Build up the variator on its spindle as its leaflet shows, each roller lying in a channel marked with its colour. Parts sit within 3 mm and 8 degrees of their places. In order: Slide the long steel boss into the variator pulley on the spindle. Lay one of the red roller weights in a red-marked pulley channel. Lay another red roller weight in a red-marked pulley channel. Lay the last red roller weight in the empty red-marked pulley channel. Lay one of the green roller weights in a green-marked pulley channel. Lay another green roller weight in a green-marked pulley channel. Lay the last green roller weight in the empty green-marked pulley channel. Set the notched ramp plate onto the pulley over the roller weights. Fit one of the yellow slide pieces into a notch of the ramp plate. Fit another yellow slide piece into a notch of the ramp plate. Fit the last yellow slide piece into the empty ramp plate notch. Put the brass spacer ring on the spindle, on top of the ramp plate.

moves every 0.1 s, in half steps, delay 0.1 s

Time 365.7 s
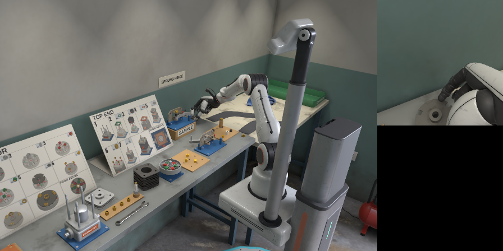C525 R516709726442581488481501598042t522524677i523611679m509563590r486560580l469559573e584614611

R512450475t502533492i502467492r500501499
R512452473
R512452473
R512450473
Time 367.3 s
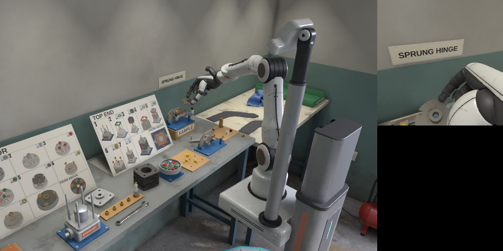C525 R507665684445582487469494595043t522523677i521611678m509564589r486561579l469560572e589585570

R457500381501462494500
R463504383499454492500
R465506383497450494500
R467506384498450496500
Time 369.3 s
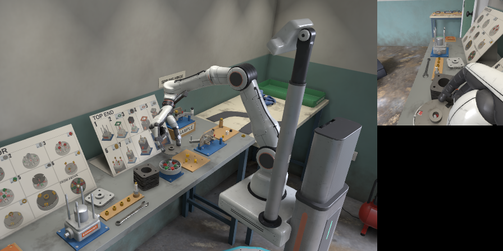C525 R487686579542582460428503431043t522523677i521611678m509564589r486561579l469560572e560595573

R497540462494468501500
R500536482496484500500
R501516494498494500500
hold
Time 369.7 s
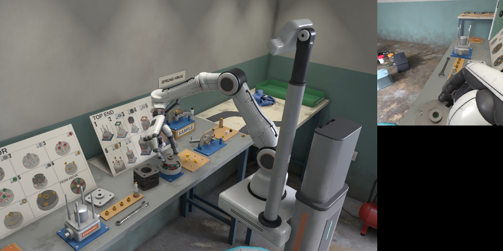C525 R487693572549581468444501417043t522523677i521611678m509564589r486561579l469560572e551600573

R502498500
hold
R502502500500500498500
R502504500498502496500
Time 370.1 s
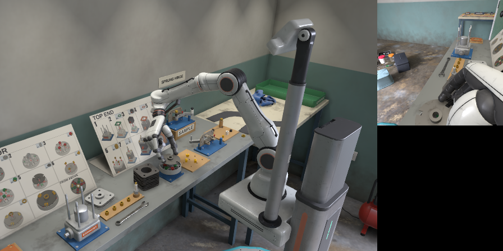C525 R486693572549581467444501417043t522523677i521611678m509564589r486561579l469560572e550601573

R502508498497502494500
R502510500498500496500
R502510500
R502508500
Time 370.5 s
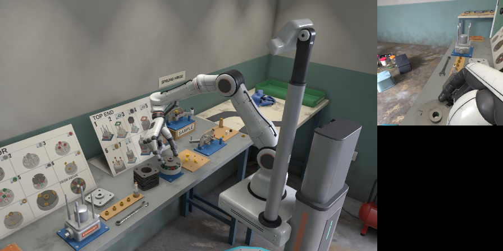C525 R486695571552578466444501417043t522523677i521611678m509564589r486561579l469560572e548602574

R502508500
R502512500
R504512498
R504508500
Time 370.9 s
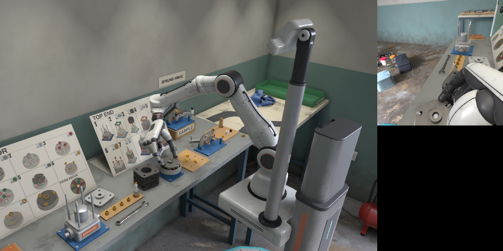C525 R486698572552578466444501417043t521523677i521610678m509564589r486561579l469560572e547603575

R502508500
R502508500
hold
hold
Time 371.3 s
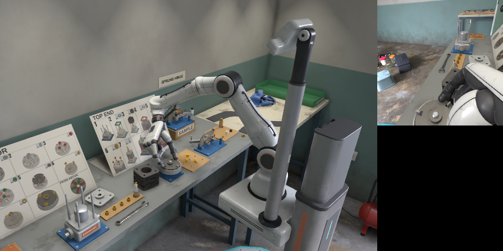C525 R486700572552578466444501417043t521523677i521610678m509564589r486561579l469560572e547604575

R504500500t503533493r499501500
Rt503528495i503474495m500500502r499500502l501499502
Rt501511498i501490498m500499508r500498506l501498505
Rt500495500i500505500m500499508r500497511l501498507
Rt500491500i499509500m500498511r500498507l501497509
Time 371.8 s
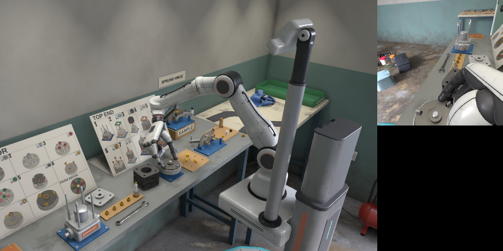C525 R486700572552579466444501417043t521522676i522611678m509563596r486559586l469557577e547604575

Rt500490500i499510500m500500508
R502498500t500494500i500508500m500500506r500500503
Ri500502500l500500502
Ri500499500r500500503
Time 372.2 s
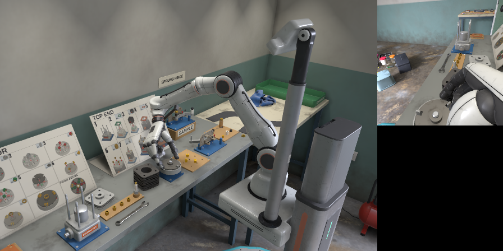C525 R486700571552579466444501417057t521513677i521621678m509562605r486558591l470555583e547604575

R502484500t500501500r500499502
R502466500
R504468500l501500500
R504484500
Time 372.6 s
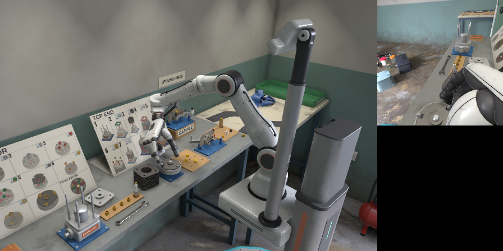C525 R486696572551579466444501417056t521513677i521620678m509562605r486557593l469555584e548603574

hold
hold
R505496506500504500500t500501500i500499500
R509490515500510502500t500507500i500494500
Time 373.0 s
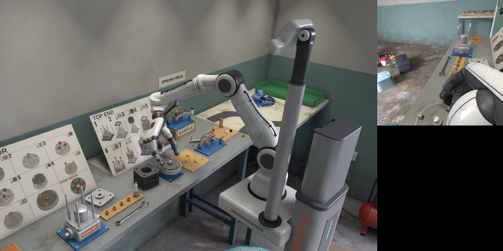C525 R486695572552579466444501417056t521514677i521620678m509562605r486557594l470555584e548602574

R516490527500516504500t500512500i500488500
R521492534501520506500t500511500i500488500
R524496542503526506500t500510500i500488500
R526496548505528506500t500509500i500487500
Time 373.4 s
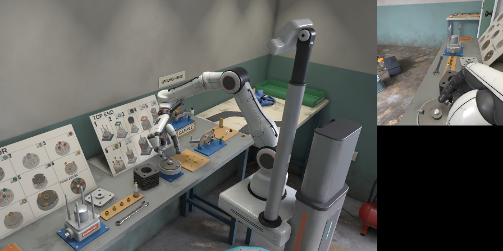C525 R489694577544580460433499426038t521525677i521607678m509562605r486557594l470555584e553599575

R529496552505530508500t500509500i500487500
R529498552505530508500t500510500i501487500
R531500551507530507500t500511500i500494500
R531502553509530507500t500511500i500494500
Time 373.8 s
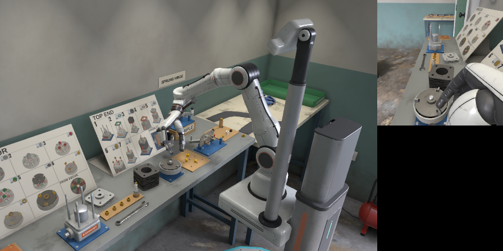C525 R494694588530583453418498443018t521537677i522591678m509562605r486557594l470555584e563595576

R531504551511528507500t501506498i501490497m500500499r500500499l500500499
R531506551510528505500t500500499i500497500m500500501r500500501l501500500
R531504553510528505500t500502499i500498499m500500501r500500501
R531506555513528507500t501514497i502488497m500500497r500501498l500500498
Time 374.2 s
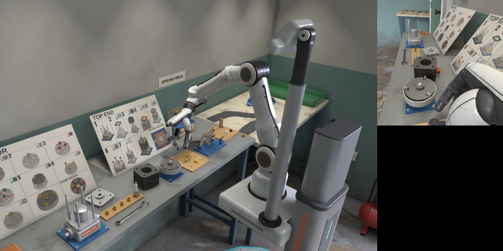C525 R500695601514588454406496466008t522544676i522585678m509562606r486557594l470555584e574590575

R531506555515528507500t500498501i500502500m499500500r500501500l500500501
R531506553516526505500t500497501i500502501l500500501
R528508548514522503500t499494502i498509502m500500502r500500501
R524510540514520501500i499504501
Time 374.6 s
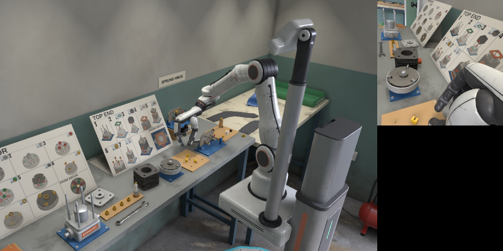C525 R505697612502592460402495483005t522546676i523583677m508562606r486558594l470555585e580588573

R516514521510512501500
R508518499506504499500
R502514496
hold
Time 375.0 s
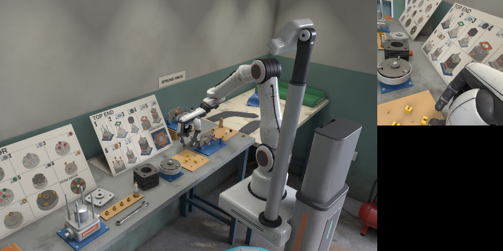C525 R508701616499594465401495490007t521546676i522586678m509562606r486558594l470555585e583587571

R502498498
R502498498
R502502496
R503516486
